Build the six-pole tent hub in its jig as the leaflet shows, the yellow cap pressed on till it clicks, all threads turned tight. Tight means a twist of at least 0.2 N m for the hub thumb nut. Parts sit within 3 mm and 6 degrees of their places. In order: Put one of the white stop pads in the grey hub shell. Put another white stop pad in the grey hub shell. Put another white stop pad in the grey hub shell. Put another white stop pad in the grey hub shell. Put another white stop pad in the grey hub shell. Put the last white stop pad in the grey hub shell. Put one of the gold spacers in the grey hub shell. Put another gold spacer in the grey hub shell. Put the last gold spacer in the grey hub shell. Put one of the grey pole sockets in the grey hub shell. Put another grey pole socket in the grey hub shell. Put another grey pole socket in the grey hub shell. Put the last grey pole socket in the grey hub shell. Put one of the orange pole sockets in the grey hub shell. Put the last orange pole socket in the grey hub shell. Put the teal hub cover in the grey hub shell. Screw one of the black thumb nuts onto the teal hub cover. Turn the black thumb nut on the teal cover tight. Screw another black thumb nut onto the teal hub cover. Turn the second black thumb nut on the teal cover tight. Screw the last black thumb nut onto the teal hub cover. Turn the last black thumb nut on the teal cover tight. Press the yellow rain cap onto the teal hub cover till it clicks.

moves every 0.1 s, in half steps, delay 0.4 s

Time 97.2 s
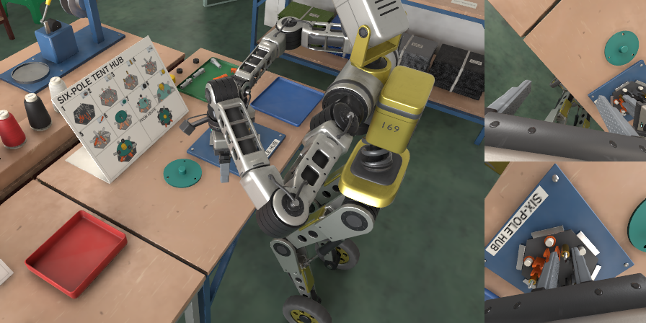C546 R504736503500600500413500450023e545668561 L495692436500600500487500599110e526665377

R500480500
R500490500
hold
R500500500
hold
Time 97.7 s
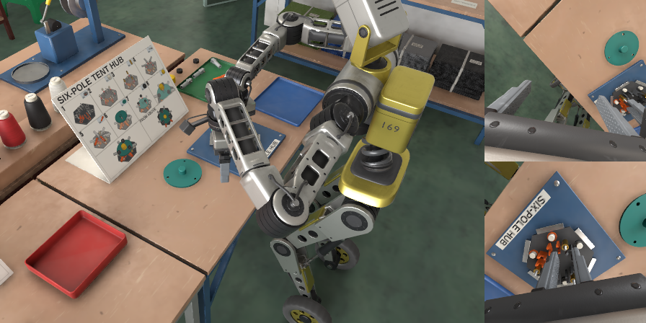C546 R504727503500600500413500450023e545663561 L495692436500600500487500599110e526665377

hold
B500500506
B500500518
B500500531
L501500498 B500500542
R501500498 L501500498 B500500552
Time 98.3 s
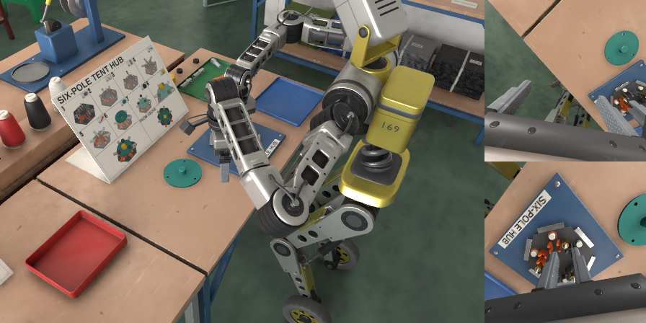C546 R504727502500600500414500449023e545663561 L495692435500600500486500599110e527665377

L501500498 B500500561
B500500568
L501500498 B500500573
B500500575
R501500498 B500500575
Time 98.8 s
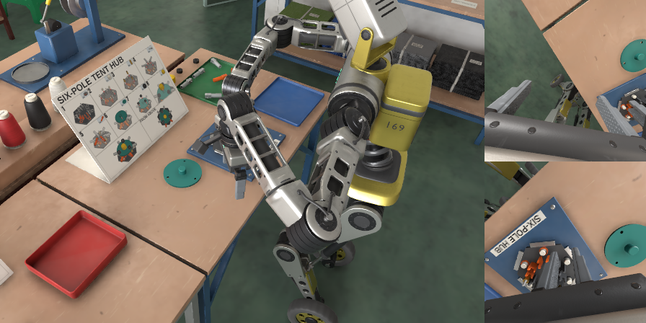C546 R502727485500600500424500436023e533663550 L505692418500600500469500595110e546665366

B500500574
B500500571
B500500564
B500500556
R497500501 L499500502 B500500547
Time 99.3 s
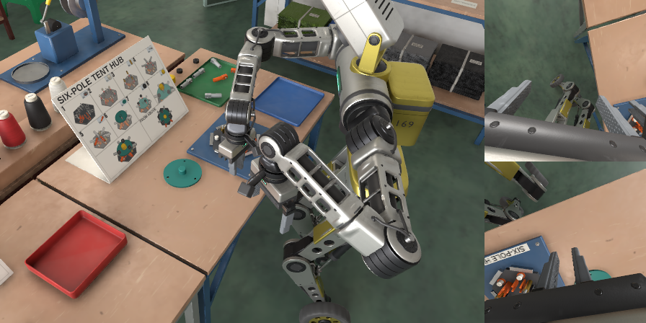C546 R506727458500600500445500417023e517663529 L528692394500600500444500583110e582665355

B500500536
R499500502 B500500524
L497500501 B500500512
R499500502
hold
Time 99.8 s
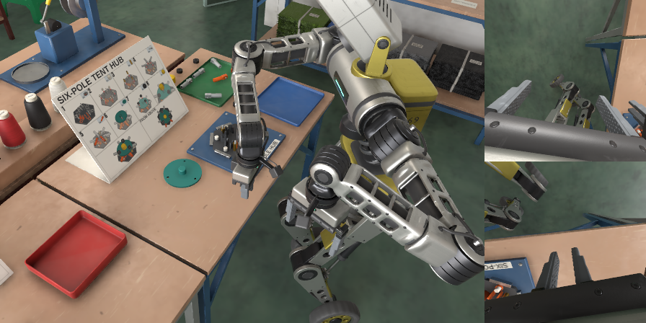C546 R513727439500600500463500407023e510663511 L548692381500600500428500570110e608665354

hold
L500500500
hold
hold
R497500514500508500507
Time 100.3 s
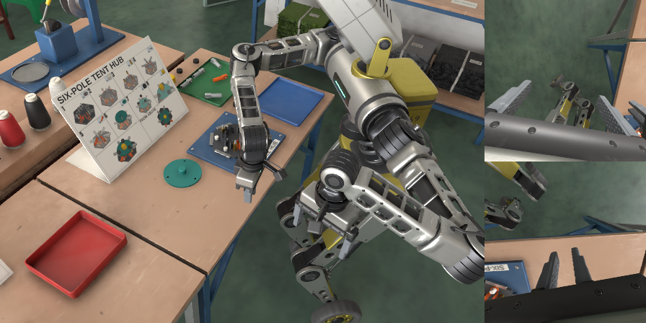C546 R514727438500600500464500407023e509663510 L549692380500600500427500568110e611665355

R494500532500518500500
R487500559500532500500
R482500583500544500500
R479500597500552500500
R479500601500556500500
R478500603501558498500
R478500603501558498500
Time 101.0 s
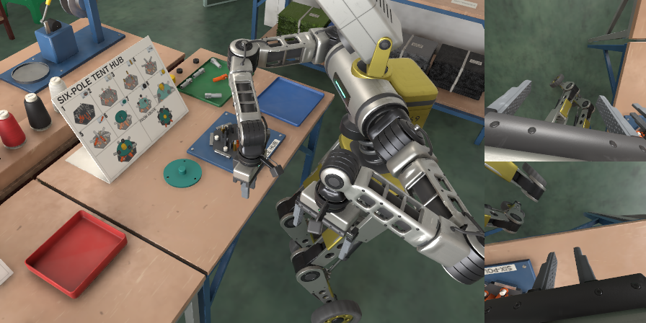C546 R512727447500600500448500414030e505662522 L550692380500600500427500568110e611665355

R478500603503556499500
R480500604502556501500
R478500603502556501500
R478500603501556498500
R478500603501556498500e541494592
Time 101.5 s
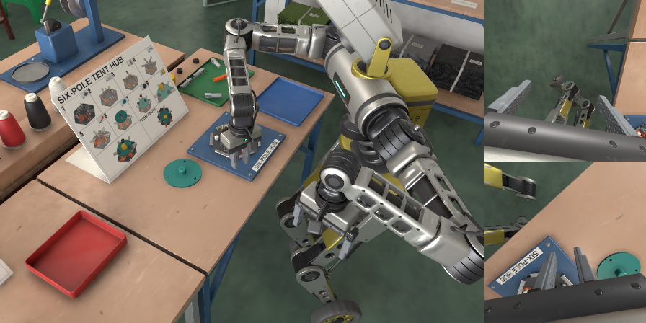C546 R506727475500600499412500453030e505661550 L549692380500600500427500568110e611665355

R478502603502556501500
R479500601502556501500
R479500601500556500500
R478500603500556500500
R478500603501556498500
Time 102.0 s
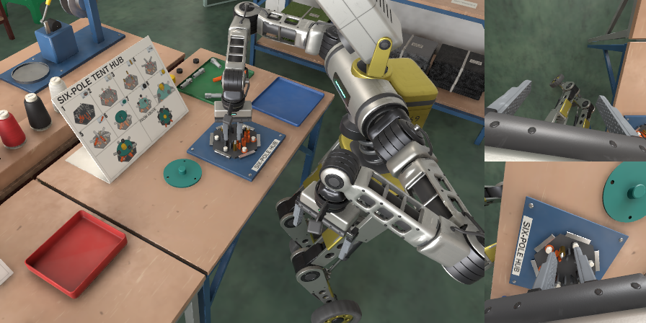C546 R500727504500600499400500505030e515660577 L550692380500600500427500568110e611665355

R478500603501556498500
R479500601502556501500
R479500601502556501500e559498541
R478500603500556500500e554496532
R478500603500556500500
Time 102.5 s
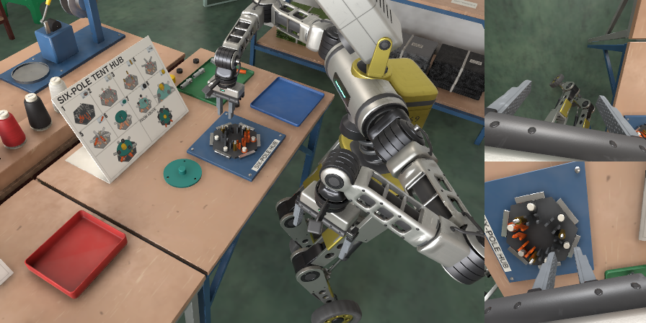C546 R494727532500600499417501556030e532662596 L550692380500600500427500568110e611665355

R478502603503556499500
R477502601503556499500
R480508593500552500500
R487530570500538500500
R491550544502522501500
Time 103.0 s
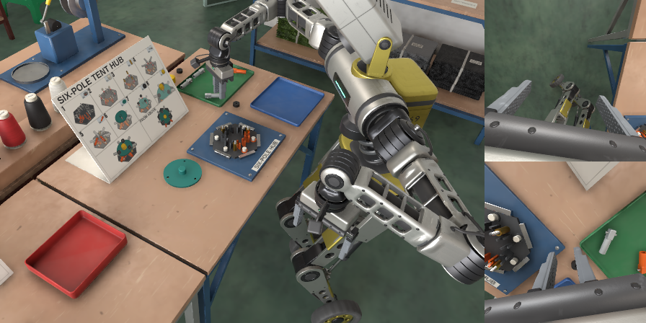C546 R488727560500600499457501590030e546662605 L550692380500600500427500568110e611665355

R495548517502510501500
R499534504
R500516500
hold
hold
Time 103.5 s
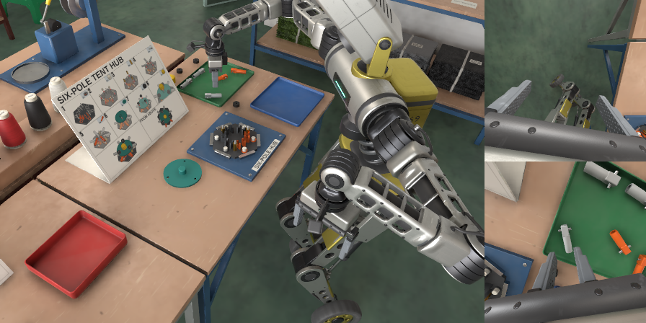C546 R484734580500600500492500600030e549664606 L549692380500600500427500568110e611665355

R500516500
R499532497500502500500
R499540497
R501536498
R500524500
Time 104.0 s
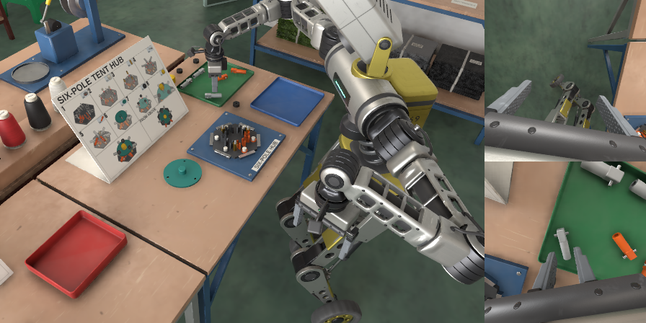C546 R484739580500600500493500600030e549665606 L550692380500600500427500568110e611665355

R500512500500500500470
R500504500
R500502500
hold
R500498500
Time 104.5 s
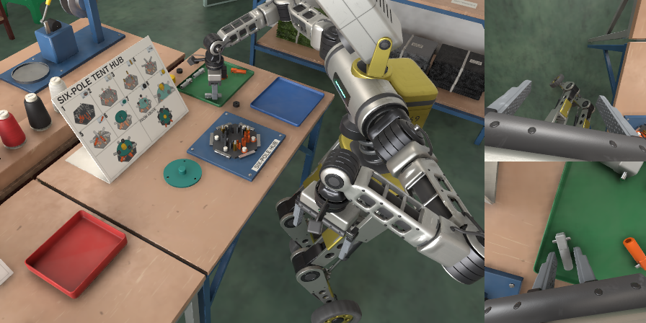C546 R484746579500600500493500600030e547666605 L549692380500600500427500568110e611665355

R500484500
R500462500
R500436500
R502420494500498500500
R513426473500486500500
R529444449500472500500
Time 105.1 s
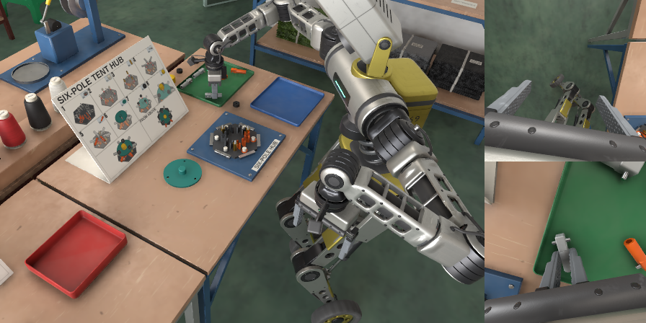C546 R484744579500600500493500600015e548666605 L549692380500600500427500568110e611665355

R541468430500460500500
R548490418501452498500
R549500410501450498500e485492494 Le498500499
R549502410498450499500
R548500411498450499500
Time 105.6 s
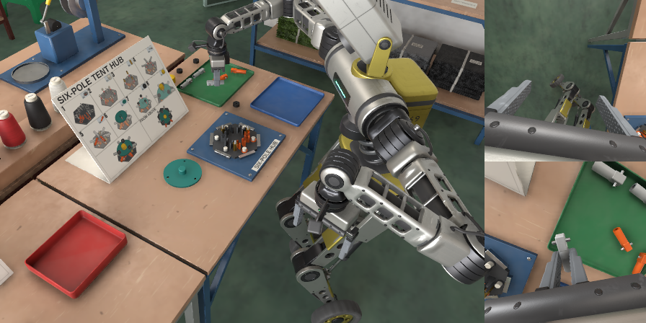C546 R488726572499600500479500598015e551663607 L550692380500600500427500568110e611665355

R550502412498450499500
R550500412500450500500
R547504415500452500500
R537520433498462499500e454500469
R527536455498474499500e465504475
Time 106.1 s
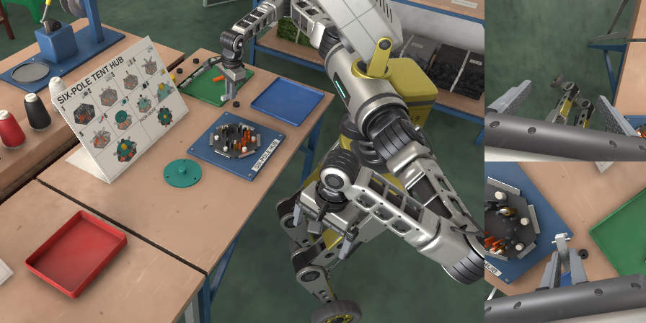C546 R502726548500600500436499577015e544662604 L550692380500600500427500568110e611665355

R513538477498486499500
R505530493
R500516500500500500500
hold
hold
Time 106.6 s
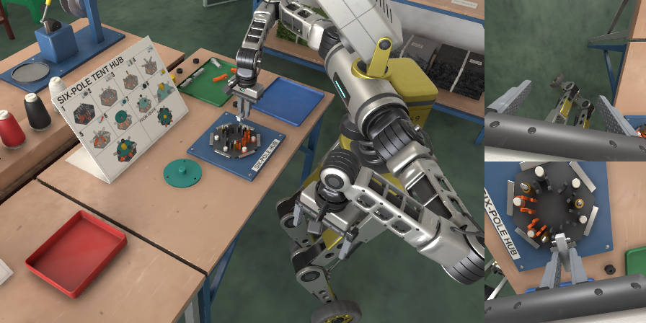C546 R512731530500600500414500550015e534663597 L550692380500600500427500568110e611665355

hold
R498506499501500498500
R498512499
R498514499
R500514500
R500516500
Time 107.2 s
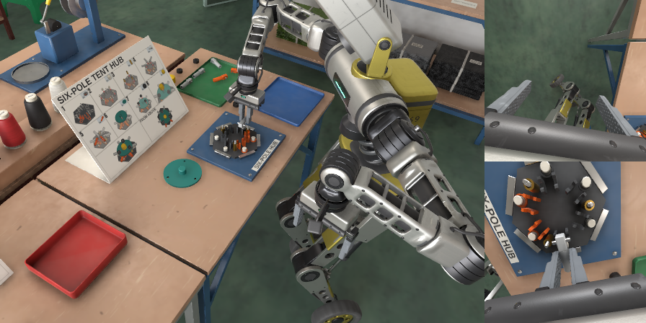C546 R512735529500600500413500550015e533664597 L550692380500600500427500568110e611665355

R500514500
R500508500
hold
hold
R500500500500502500512
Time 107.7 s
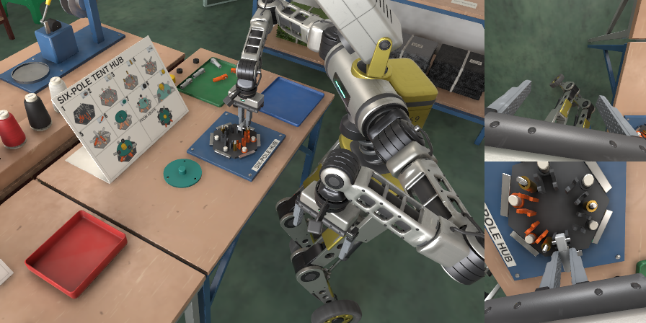C546 R512739529501600500413501550015e532666596 L550692380500600500427500568110e611665355

hold
hold
hold
R500498500
R500482500
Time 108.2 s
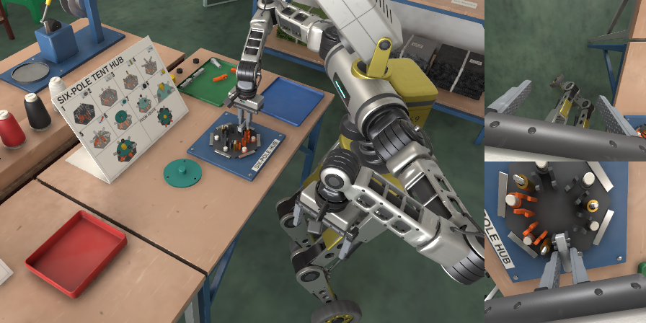C546 R512739529501600500414500550027e532666596 L550692380500600500427500568110e611665355

R499464504500500500497
R494446521502510501500
R490440541501524498500
R483460569500538500500
R475486589500548500500
R474498597500554500500
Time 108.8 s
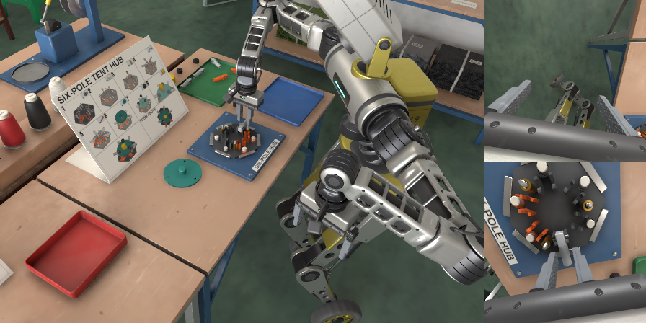C546 R512732531500600501415500553024e535664598 L549692380500600500427500568110e611665355

R473500599500554500500
R475500600500554500500
R475502600502554501500
R473502599502554501500
R474500597500554500500
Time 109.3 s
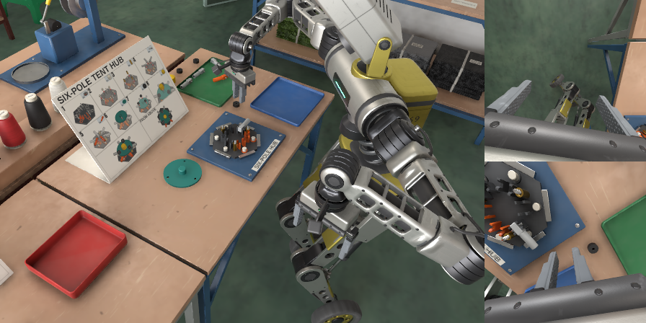C546 R505727554501600500446501584024e553664608 L550692380500600500427500568110e611665355

R474500597500554500500
R473500599502554501500
R473500599502554501500
R474500597502554501500
R474500597502554501500
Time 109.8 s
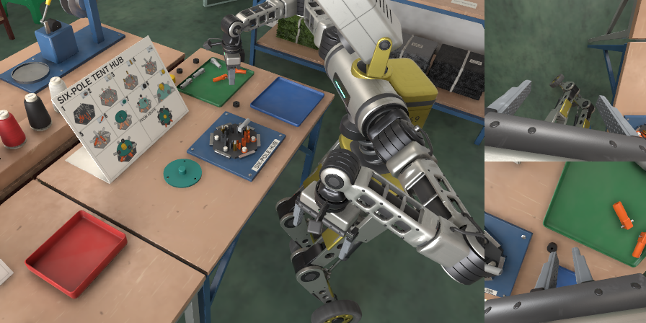C546 R498727582501600499495501600024e564664611 L550692380500600500427500568110e611665355

R474500597502554501500
R473500599502554501500
R472500598502554501500
R473502595502552501500
R476508587502548501500e448494484 Le498500499
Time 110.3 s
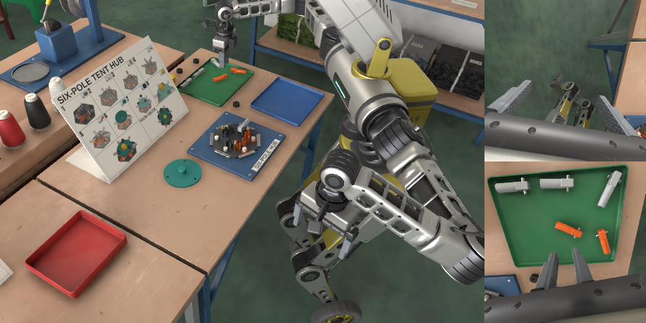C546 R491727609500600499546500589024e563664610 L550692380500600500427500568110e611665355

R480530565502536501500
R487548538502520501500
R495550517502508501500
R496534505
R498516499
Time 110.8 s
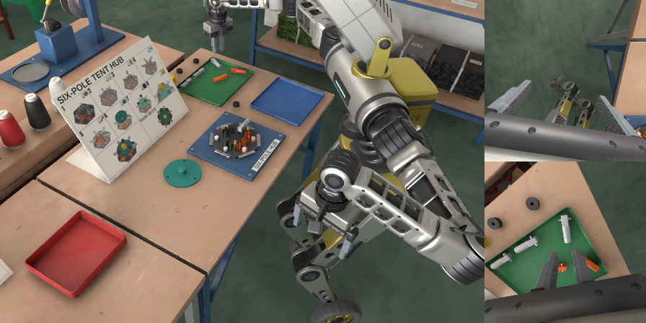C546 R485729633500600499580500559024e551664607 L549691380500600500427500568110e611665355

hold
hold
R500500500
R500500500500500500506
hold
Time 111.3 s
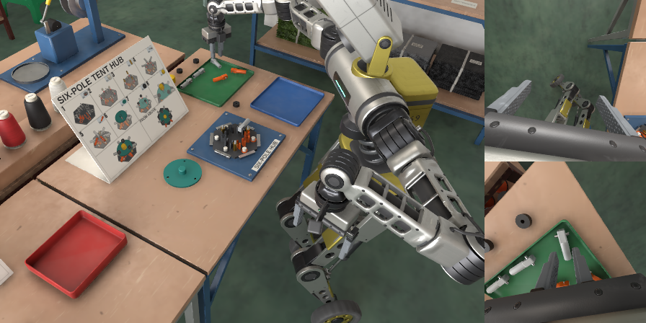C546 R484737635500600500583500556024e548666605 L550692380500600500427500568110e611665355

R500502500
R500516500
R499532497
R499538497
R500536500
R500524500501500498500
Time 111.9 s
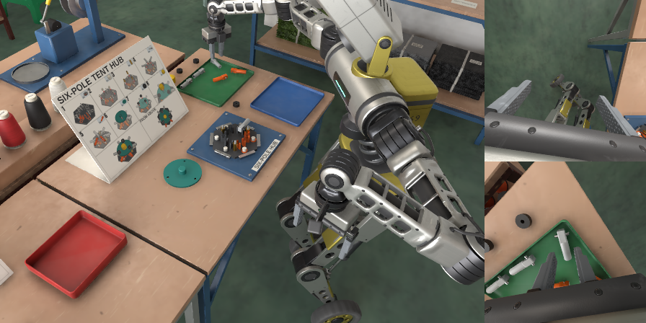C546 R484738635500600500583500556030e548666605 L550692380500600500427500568110e611665355

R500514500501500498470
R500506500500500500500
hold
hold
R500498500
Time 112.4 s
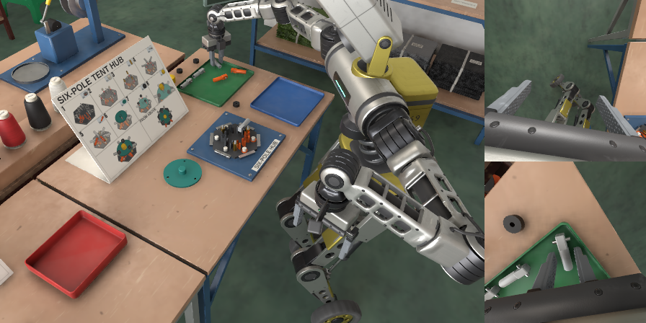C546 R484746634501600500582499557030e545668604 L550692380500600500427500568110e611665355

R500480500
R500458500
R500430500
R500414494500494500500
R504426463500470500500
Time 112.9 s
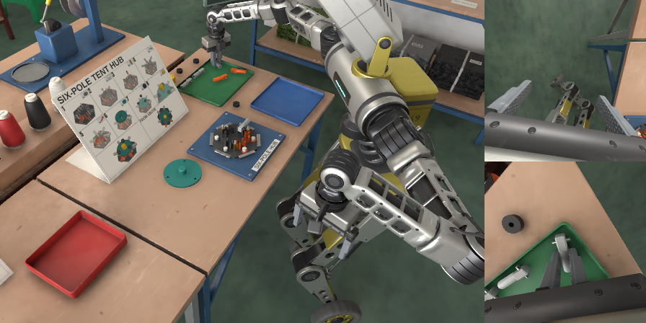C546 R484745634501600500582500557015e545668604 L549692380500600500427500568110e611665355

R508450430500442500500
R510476409498424499500
R509492400498418499500
R511500397499414497500
R511502397499414497500
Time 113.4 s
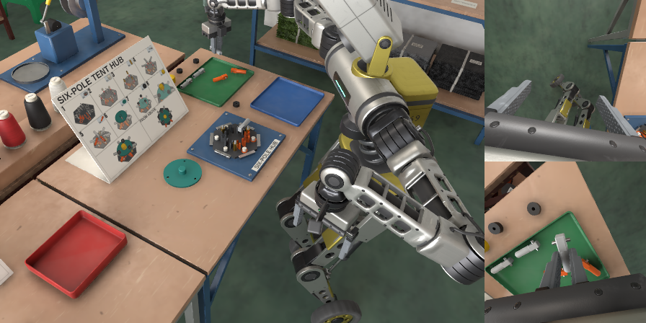C546 R485727627500600501568500574015e554663608 L550692380500600500427500568110e611665355

R511502397498414499500
R511502397498414499500
R511502397498414499500
R512502395498414499500
R511500397498414499500
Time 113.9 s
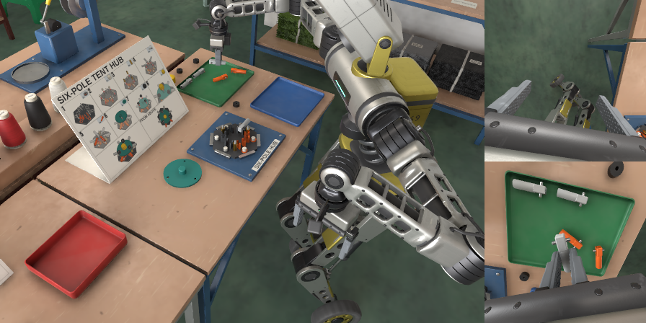C546 R488726599500600501494499600015e559663609 L549692380500600500427500568110e610665355

R511500397500414500500e466494489 Le498500499
R511500397500414500500
R510500399498414499500
R512502399498416499500
R510500399500416500500
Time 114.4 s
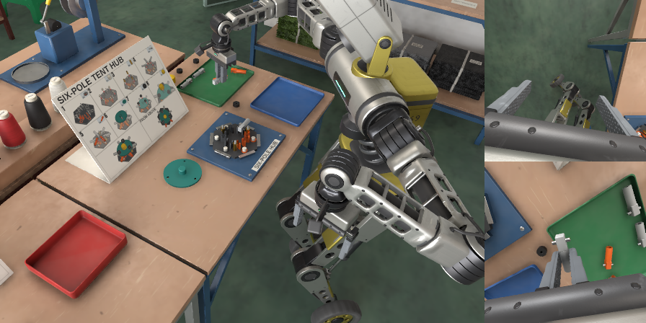C546 R491726571500600501423499563015e553663607 L550692380500600500427500568110e610665355

R510498399500414500500e437494464 Le498500499
R511502401498418499500e437492458
R509520418498432499500
R507536440500450500500
R504538469500474500500
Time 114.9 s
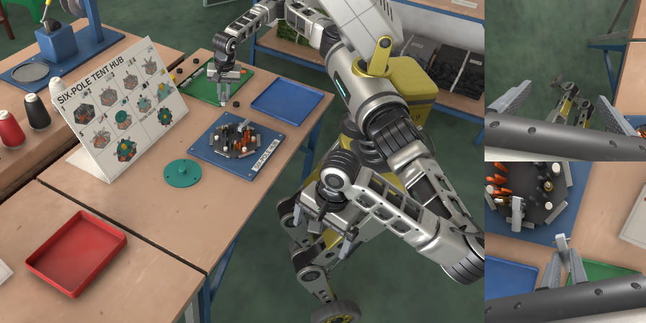C546 R494726543499600501401500487015e538663600 L550692380500600500427500568110e610665355

R499532491
R500518500
R500506500
R500500500500500500500
hold
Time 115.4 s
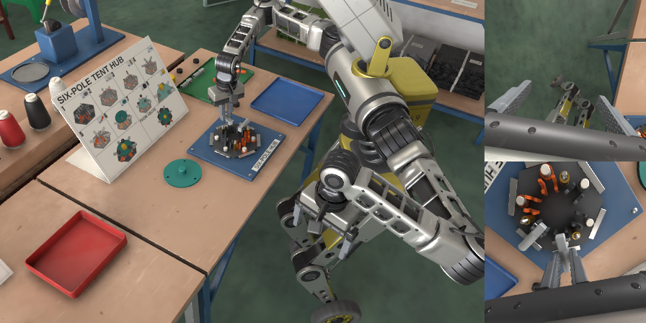C546 R496734529500600500413500450015e528665592 L549692380500600500427500568110e610665355

hold
R500506500
R500512500502498501500
R500516500
R500516500
R500516500
R500514500
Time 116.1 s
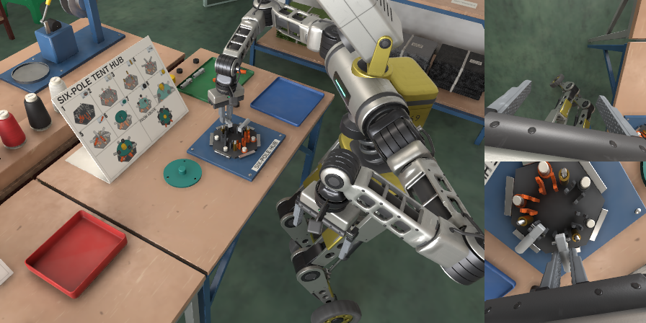C546 R496735529500600500413500450015e528665592 L550692380500600500427500568110e610665355

R500508500
hold
hold
R500502500501500498512
hold
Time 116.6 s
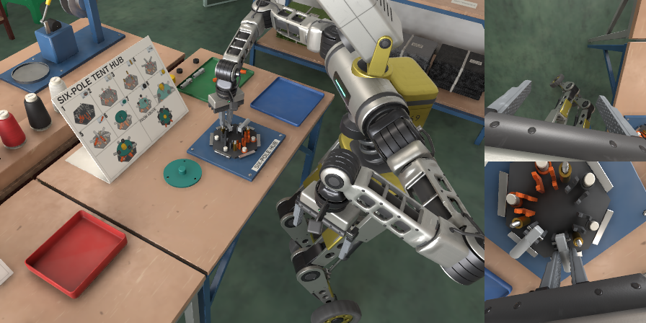C546 R496739529499600501414500449015e527667592 L550692380500600500427500568110e610665355

hold
hold
R499490502
R500474500
R497454507497504501496
R492438525496510500500
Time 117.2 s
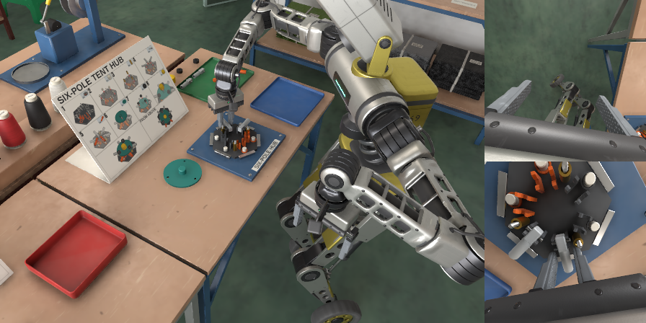C546 R496740529500600501414501449027e527667591 L550692380500600500427500568110e610665355

R486446546494516498500
R480472565491524496500
R477492575488528497500
R475500578487530499500
R473502578489530500500
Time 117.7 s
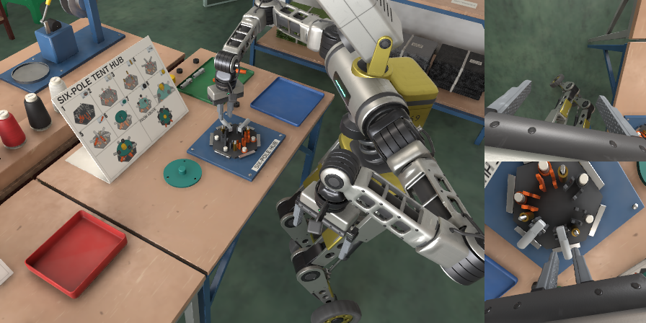C546 R494729533500600499411499454023e532663596 L550692380500600500427500568110e610665355

R473500578489530500500
R473500578489532500500
R473500580488532502500
R473500580488530504500
R473500580490530504500
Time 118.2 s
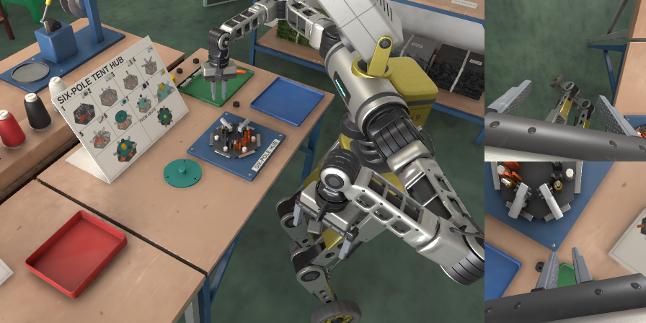C546 R488727554500599488402497479023e546664605 L550692380500600500427500568110e610665355

R473500580490530503500
R471498579490530504500
R471498579489532506500
R473500580490532504500
R472500581491530505500
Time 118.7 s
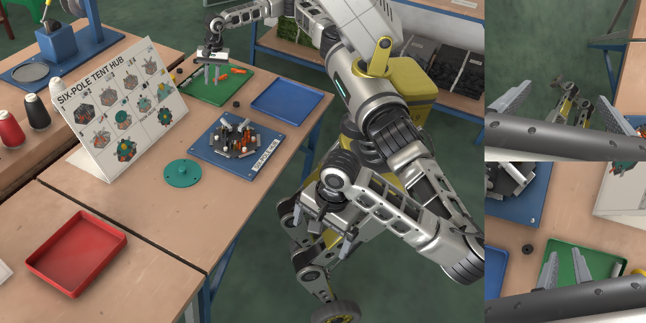C546 R479727578492597477401495512023e553664608 L550692380500600500427500568110e610665355

R471500579491530507500
R471500579493530508500
R471502579493530508500
R476518566493526508500
R484544545496518505500e480506492
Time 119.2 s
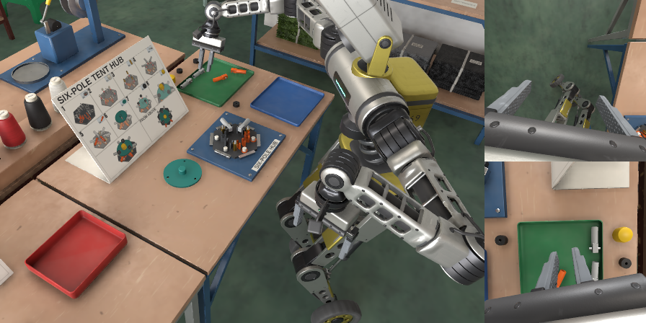C546 R472726598481594472408493538023e554664608 L549692380500600500427500568110e610665355

R490552524499510502500e480506492
R496540509
R501522503
R501510498
hold
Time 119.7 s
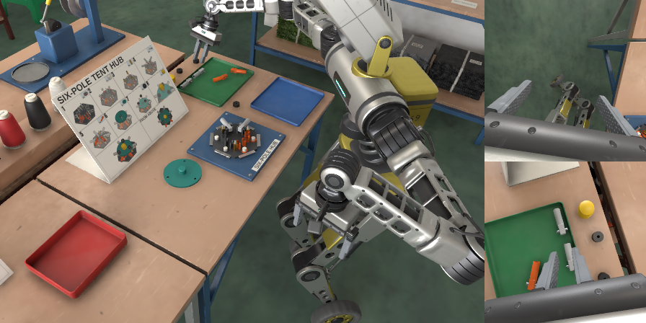C546 R466732614470591472419491558023e548666606 L550691380500600500427500568110e610665355

R500500500
hold
R502502501503500499500
R502504501506500496500
R501512503512500492500
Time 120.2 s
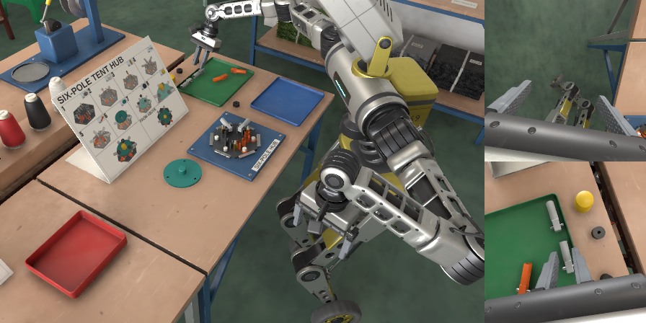C546 R466737615469591472420491559023e548667605 L549692380500600500427500568110e610665355

R501524503517502490500
R501532503514502491500
R502532501
R502528501
R500518500
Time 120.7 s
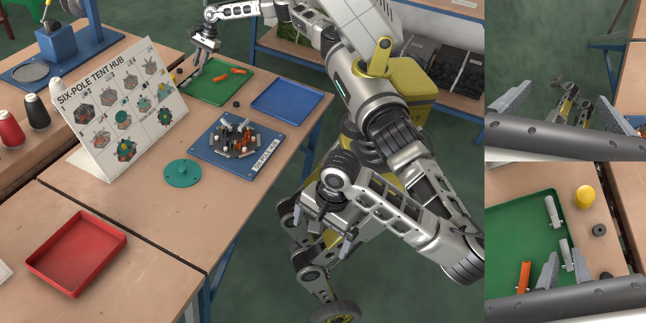C546 R466740615474594480420490559023e546667605 L550692380500600500427500568110e610665355

R500508500
hold
hold
R500504500501500498477
hold
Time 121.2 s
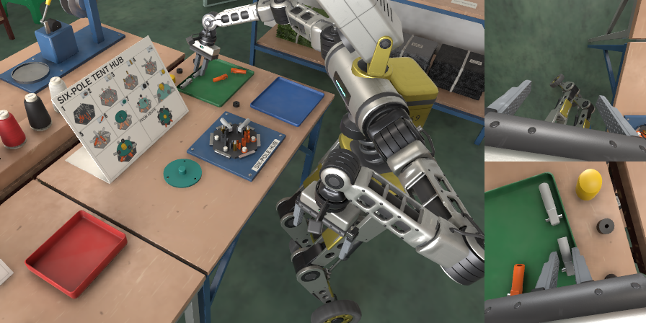C546 R466745615475595483420490559023e545668604 L550692380500600500427500568110e610665355

R501506498
hold
R501504498
R501488498
R501468498
R501436498
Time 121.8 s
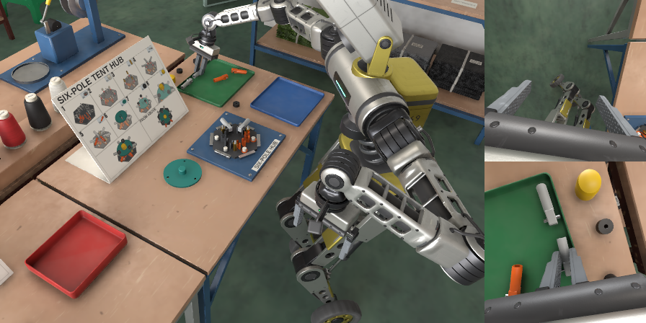C546 R466745616475596484420489559015e544668604 L550692380500600500427500568110e610665355

R502418494
R508426469500498500500
R515446439
R520470418
R525490404498498499500
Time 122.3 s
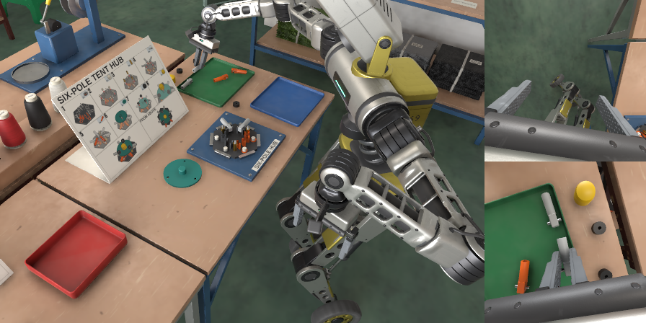C546 R466733615476596484420490559015e548665605 L550692380500600500427500568110e610665355

R525500398
R525502398498498499500
R525502398
R527500401500498500500
R525500400500496500500
